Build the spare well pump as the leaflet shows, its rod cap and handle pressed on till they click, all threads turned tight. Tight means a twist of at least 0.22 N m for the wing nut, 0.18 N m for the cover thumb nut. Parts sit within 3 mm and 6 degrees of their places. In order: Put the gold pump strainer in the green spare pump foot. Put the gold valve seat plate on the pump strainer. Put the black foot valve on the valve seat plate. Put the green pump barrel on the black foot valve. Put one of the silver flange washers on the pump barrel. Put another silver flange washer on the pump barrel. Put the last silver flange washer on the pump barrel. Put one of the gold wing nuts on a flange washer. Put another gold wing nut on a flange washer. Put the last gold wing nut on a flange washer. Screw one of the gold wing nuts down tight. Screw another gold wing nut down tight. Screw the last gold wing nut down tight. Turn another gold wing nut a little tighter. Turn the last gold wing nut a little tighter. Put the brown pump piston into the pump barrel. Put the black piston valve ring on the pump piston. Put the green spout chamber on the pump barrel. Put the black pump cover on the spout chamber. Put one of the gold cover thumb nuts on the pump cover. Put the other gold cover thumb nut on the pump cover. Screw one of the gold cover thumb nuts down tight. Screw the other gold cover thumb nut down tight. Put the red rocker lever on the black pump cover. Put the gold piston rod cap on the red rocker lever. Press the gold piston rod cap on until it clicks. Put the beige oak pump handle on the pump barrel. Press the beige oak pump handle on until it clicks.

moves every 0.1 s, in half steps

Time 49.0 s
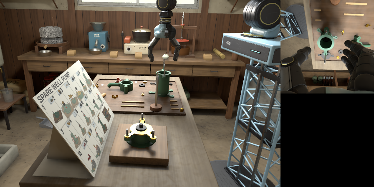C522 R535569561500600500400500508105t500435676i530562678m500563678r470563678e585399536

hold
R504524502
R509550505
R508572503
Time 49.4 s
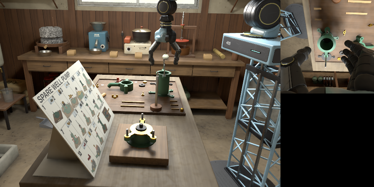C522 R536576562500600500400500508105t500435676i530562678m500563678r470563678e580402538

R504580500
R502574498
R500562498
R500548500
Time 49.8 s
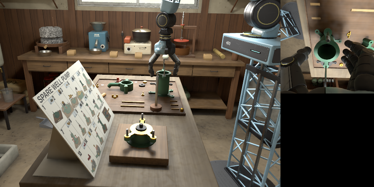C522 R536592562500600500400500508105t500435676i530562678m500563678r470563678e567411544

R500536500
R500520500
hold
hold
